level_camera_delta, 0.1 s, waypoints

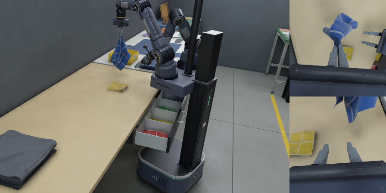R -7 700 2073, -74 65 17, 22 0 97, 45. L -150 485 2137, 0 100 0, 96 0 -30, 3. Base. Camera 1633, 3 42 91, 100 -8 0

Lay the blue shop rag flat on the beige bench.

R492496500501504502497 L501500500500500500502
